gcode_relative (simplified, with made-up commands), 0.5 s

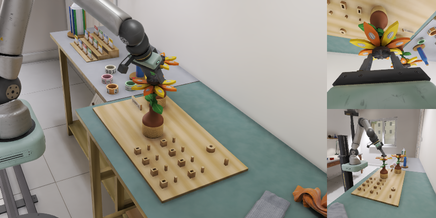R 516 -156 250, 49 20 -85, -36 93 1, 52. Base. Camera -49 -1157 816, 44 73 -52, 87 -49 5

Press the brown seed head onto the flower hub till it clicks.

G91 G1 X0.9 Y-0.2 Z-13.0 A0.0 B0.0 C0.0 S41.8
